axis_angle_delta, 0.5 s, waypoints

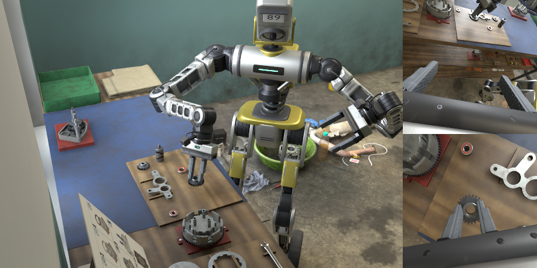R 552 -153 934, 36 -5 -93, -17 -99 -1, 26. L 397 256 1070, 24 -78 -57, -91 -39 16, 110. Base. Camera 1705 242 1864, -81 -26 -53, -30 95 -2

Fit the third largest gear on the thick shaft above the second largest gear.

right position: -7.2 -17.9 2.7; rotation: -0.03 0.04 -1.00 10.8; gripper: 0.1
left position: 0.0 0.0 0.0
base: 0.0 0.0 0.0
